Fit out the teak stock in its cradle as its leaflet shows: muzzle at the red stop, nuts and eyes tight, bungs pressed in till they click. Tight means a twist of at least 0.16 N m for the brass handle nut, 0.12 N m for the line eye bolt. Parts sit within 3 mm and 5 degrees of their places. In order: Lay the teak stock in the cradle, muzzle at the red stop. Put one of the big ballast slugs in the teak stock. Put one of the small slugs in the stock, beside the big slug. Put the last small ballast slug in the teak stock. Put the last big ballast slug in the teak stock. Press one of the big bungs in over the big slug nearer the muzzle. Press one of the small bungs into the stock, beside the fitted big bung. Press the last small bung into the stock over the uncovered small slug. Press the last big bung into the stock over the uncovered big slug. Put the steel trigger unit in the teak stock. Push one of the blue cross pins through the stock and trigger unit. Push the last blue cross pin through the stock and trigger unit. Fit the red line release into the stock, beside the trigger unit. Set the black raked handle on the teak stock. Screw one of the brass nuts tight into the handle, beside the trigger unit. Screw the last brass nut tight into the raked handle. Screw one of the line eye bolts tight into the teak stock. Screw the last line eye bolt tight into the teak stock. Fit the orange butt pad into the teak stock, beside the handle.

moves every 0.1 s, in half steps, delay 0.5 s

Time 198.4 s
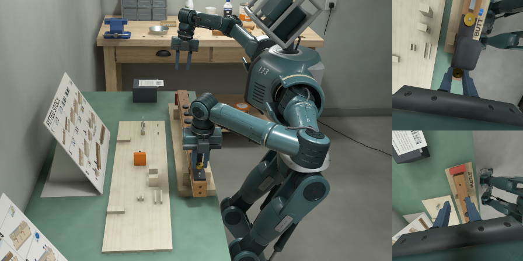C527 R491663702492599490599508507035e544631759 L509682541498599517599500511022e575637497

L500508500
hold
hold
hold
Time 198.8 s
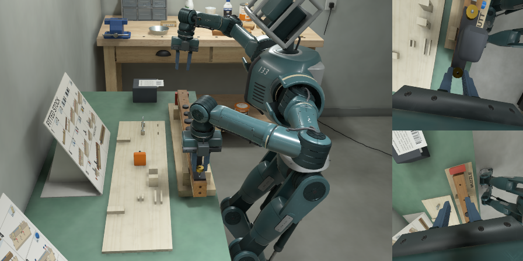C527 R491663702492599490599508507035e544631759 L509683538499599516599499511022e576638497

L500506500
L500510500
L500510500
L500508500
hold
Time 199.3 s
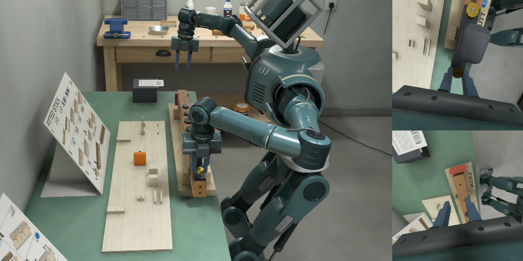C527 R491663702492599490599508507035e544631759 L509684538499599516599499511022e576638497

hold
L498500500
hold
L498500500500508500504
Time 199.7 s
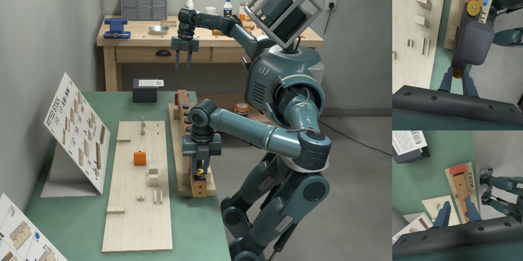C527 R491663702492599490599508507035e544631759 L509686538499599516599499511022e577638497

L498500500500544506500
L498500500499580514500
L498500500499598518500
L498502500500602520500
L498502500501602518500
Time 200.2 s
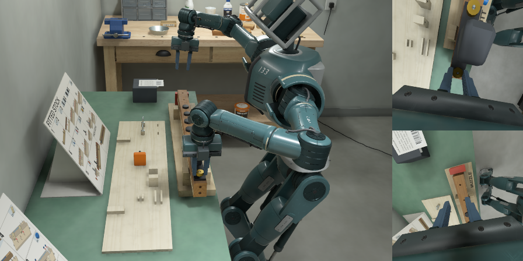C527 R491663702492599490599508507035e544631759 L509686538500599516600499508022e576638497

L498502500499602518500
L498502500499602518500
L498502500501602518500e508496501
L500502500501602518500
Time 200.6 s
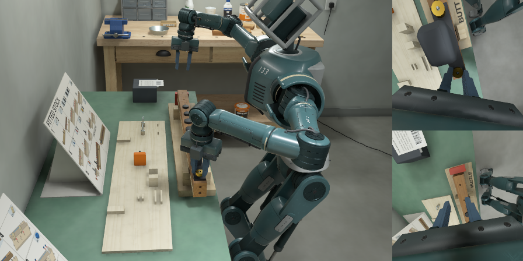C527 R491663702492599490599508507035e544631759 L509686538500599516582509444023e576639497

L500502498501602518504
L500502498501602518500
L500502498499602518500
L500502498499602518500
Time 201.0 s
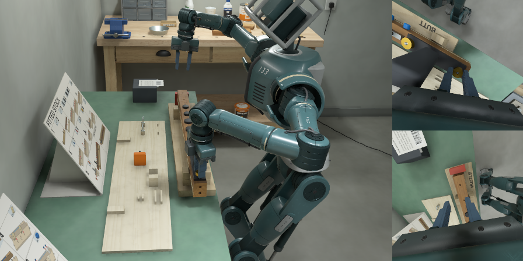C527 R491663702492599490599508507035e544631759 L509686538500599515518515403023e576638497

L500502498499602516500
L498502498497602516500
L498502498497602516500
L498502498499602518500
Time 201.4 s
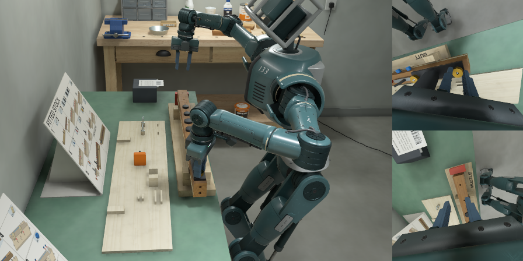C527 R491663702492599490599508507035e544630759 L509686539499599516443513419023e577639497

L498502498499602518500
Re500500498 L498502498499602518500e504494500
L498502498499602518500
L498500498498602520500
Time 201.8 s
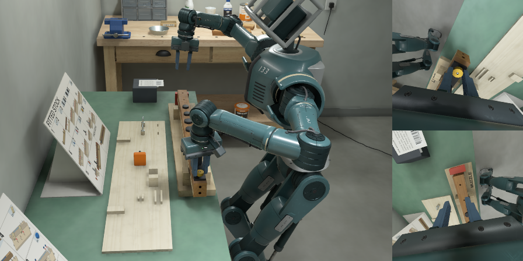C527 R491663702492599490599508507035e544630759 L509686539500599516404504473023e576639497

L498500498498602520500
L498500498499602518500
L498500498499602518500
L498500498499602518500
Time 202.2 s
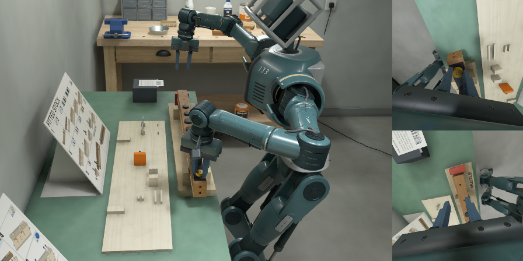C527 R491663702493599490599508507035e544630759 L509686539500599516413493548023e576639497

L498500498499596516515
L498502498499560510509
hold
hold
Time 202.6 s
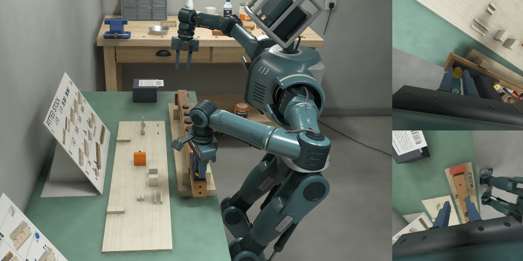C527 R491663702492599490599508507035e544630759 L509686538500599516483485597023e576639497

hold
hold
hold
hold
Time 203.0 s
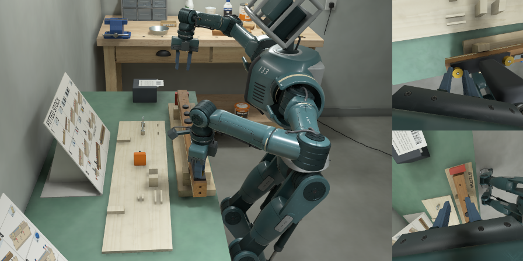C527 R491663702492599490599508507035e544630759 L509686538500599516529485595023e576639497

L500498500500492498500
L500500500501456492500
L500500502501416486500
L500500502501396484500
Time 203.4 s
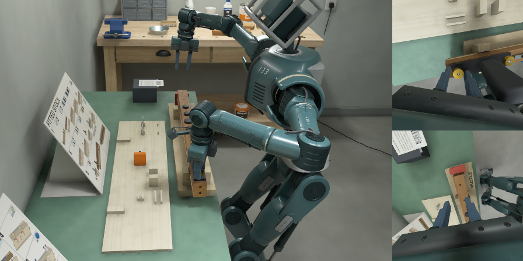C527 R491663702493599490599508507035e544630759 L509686538499599516529485595032e576639497

L500500500501392482500
Re502500500 L500500498501392482500e504494500
L500500500501392482500
L500498502501392484500
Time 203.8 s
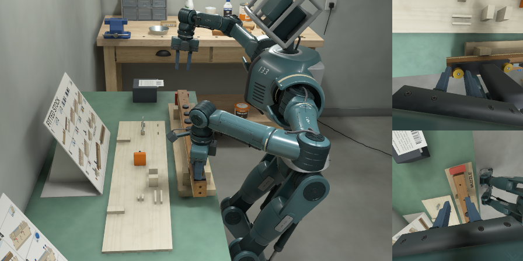C527 R491663702492599490599508507035e544630759 L509686538500599516495484599032e576639497

L502500500501392482500
L500500498501392482500
L500500500501392482500
L500500500501394482500
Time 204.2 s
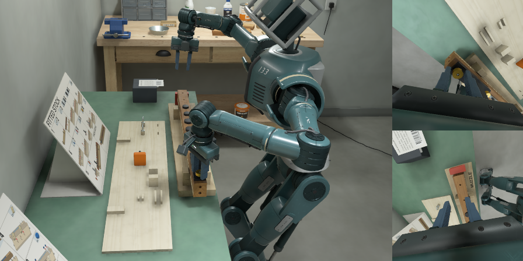C527 R491663702492599490599508507035e544630759 L509686538500599516423490563032e576639497

L500500500501394484500
L500500500501392484500
L500500500501392482500
L500500500501392482500e502494502
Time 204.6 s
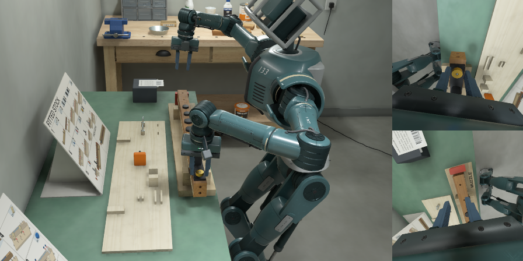C527 R491663702492599490599508507035e544630759 L509686538500599516400500497032e576639497

L500500500501392482500
L500500500501392482500
L500502500501392482500
L500500500501394484500
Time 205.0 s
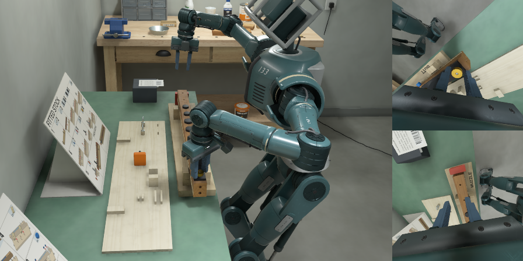C527 R491663702492599490599508507035e544630759 L509686538500599516443513419032e576639497

L500500500501394482500
L500500500501392482500
L500500500501392482500
L500500500501392482500
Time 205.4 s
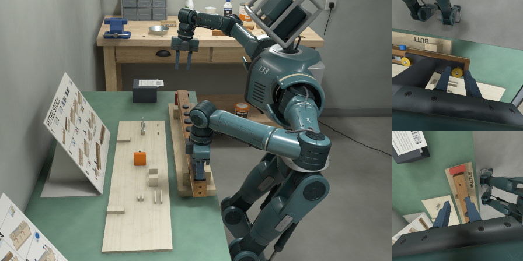C527 R491663702492599490599508507035e544630759 L509686538500599516512516402032e576638497

L500500500501392482500
Re500500498 L500500500501392482500e500492500
L500500500501394482500
L500498500501394482500
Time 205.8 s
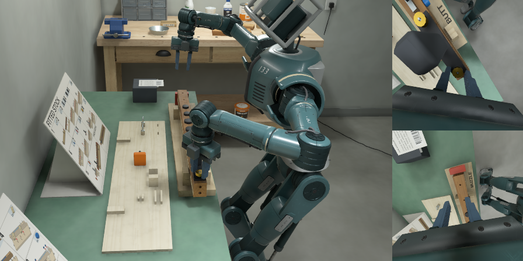C527 R491663702493599490599508507035e544630759 L509686538499599516586509450032e577639497

L500500500501400482500
L500500500501438490500
L500500500500478496500
hold
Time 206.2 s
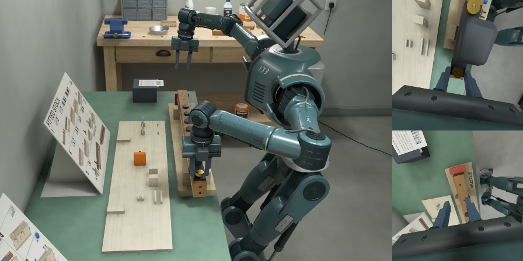C527 R491663702492599490599508507035e544630759 L509686538499599516596496529032e577638497

L500500500500500500493
hold
hold
hold
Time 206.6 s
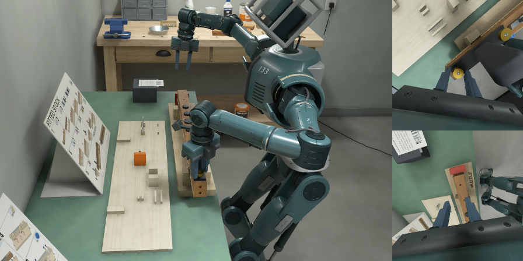C527 R491663702492599490599508507035e544630759 L509686538500599516570489570032e576638497

hold
L500500500500500500493
L498500500500500500493
hold
L498500498500500502493
L498500498500500502504
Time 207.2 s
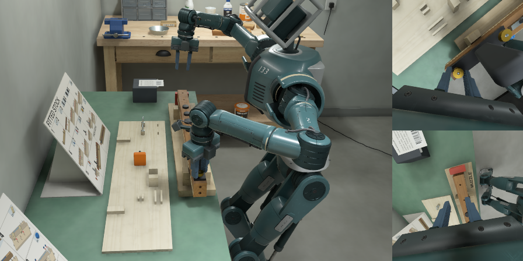C527 R491663702492599490599508507035e544630759 L509686538500599516570489570026e576638497

hold
hold
hold
hold
L498500500499544508500
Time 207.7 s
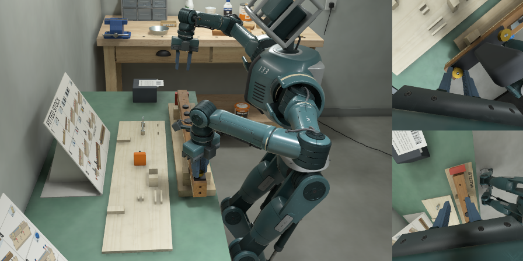C527 R491663702492599490599508507035e544630759 L509686538499599516570489570024e577638497

L498502500499590514500
L498502498499608518500
L498502498499608518500
L498500498498608520500
L498500500498608520500
L498500500498606520504
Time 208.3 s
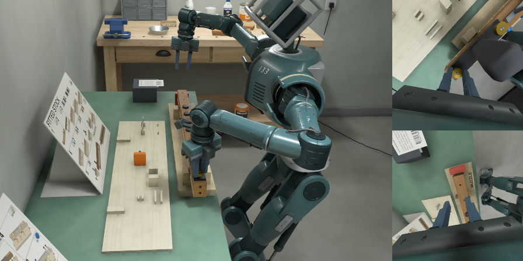C527 R491663702492599490599508507035e544630759 L509686539500599516590493543024e576638497

L500500500498606520500
L500500500498608520500
Re500500498 L500500500499608518500e502494500
L500502500499608518500
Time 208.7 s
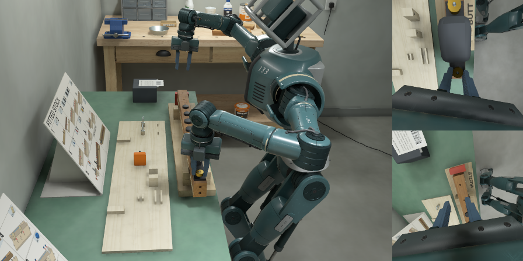C527 R491663702492599490599508507035e544630759 L509686538500599516593506464023e576639497

L500502500501608518500
L500502500501608518500
L500502498499606518500
L500502498499606518500
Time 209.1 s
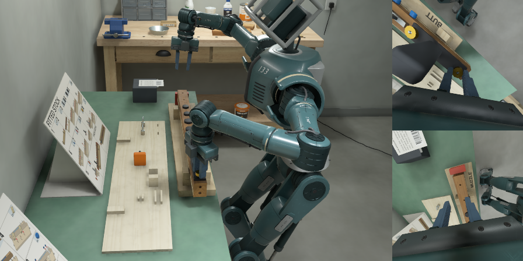C527 R491663702492599490599508507035e544630759 L509686538500599516536515408023e576638497

L500502498499608518500
L500502498499608518500
L500502498499608518500
L498502498499608518500
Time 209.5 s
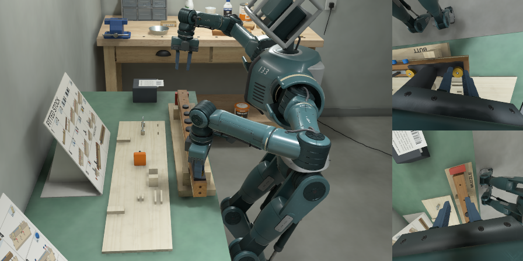C527 R491663702492599490599508507035e544630759 L509686539499599516456514411023e576639497

L498502498497606518500e502496502
L498502498498606520500
L498500498498608520500
L498500498498608520500
